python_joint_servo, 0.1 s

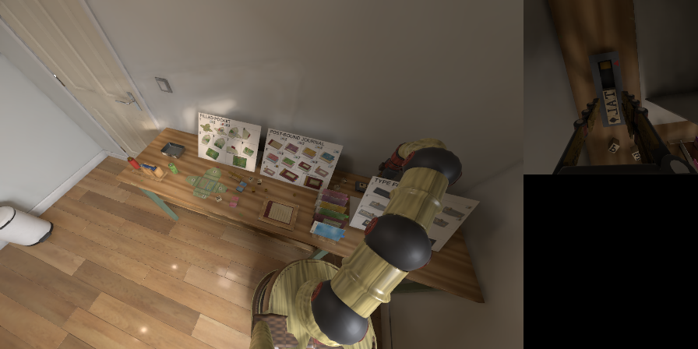R joints 39 46 24 58 0 52 -105, 608 -465 69, 0 1 -100, -91 41 0, 45. Torso joints 265. Base. Camera 52 185 928, 58 1 -81, 1 -100 0
arm.servo_j([0.680, 0.797, 0.418, 1.017, 0.008, 0.906, -1.836])
arm.gripper.move(0.045)
torso.move(0.265)
base.move(0.000, 0.000, 0.000)

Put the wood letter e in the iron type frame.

arm.servo_j([0.626, 0.744, 0.434, 1.064, 0.003, 0.903, -1.491])
